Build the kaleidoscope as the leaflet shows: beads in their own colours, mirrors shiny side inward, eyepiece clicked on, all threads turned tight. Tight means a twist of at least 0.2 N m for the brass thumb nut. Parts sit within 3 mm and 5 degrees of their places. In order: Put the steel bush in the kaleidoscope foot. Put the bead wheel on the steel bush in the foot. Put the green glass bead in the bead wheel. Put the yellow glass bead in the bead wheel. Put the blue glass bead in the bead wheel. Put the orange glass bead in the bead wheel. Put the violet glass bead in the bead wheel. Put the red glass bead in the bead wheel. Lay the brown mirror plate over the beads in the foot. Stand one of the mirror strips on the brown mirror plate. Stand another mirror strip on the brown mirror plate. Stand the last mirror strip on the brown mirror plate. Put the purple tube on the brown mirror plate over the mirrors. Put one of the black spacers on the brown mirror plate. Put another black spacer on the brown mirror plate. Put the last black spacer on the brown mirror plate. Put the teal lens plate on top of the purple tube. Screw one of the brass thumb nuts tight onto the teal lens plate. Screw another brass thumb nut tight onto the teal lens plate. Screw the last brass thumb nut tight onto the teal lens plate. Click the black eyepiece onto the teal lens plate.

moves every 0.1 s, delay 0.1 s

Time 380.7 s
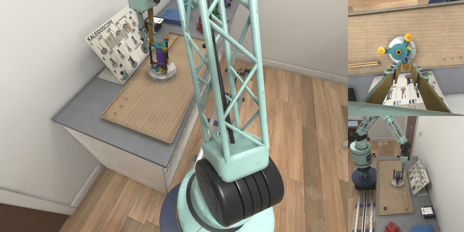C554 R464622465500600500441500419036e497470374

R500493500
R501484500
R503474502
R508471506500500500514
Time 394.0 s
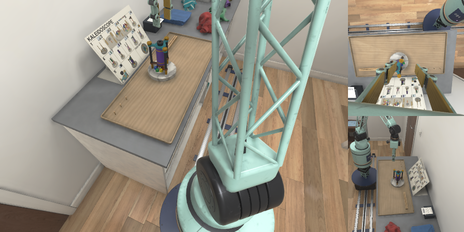C554 R485583443500600501446500416070e515447340

done
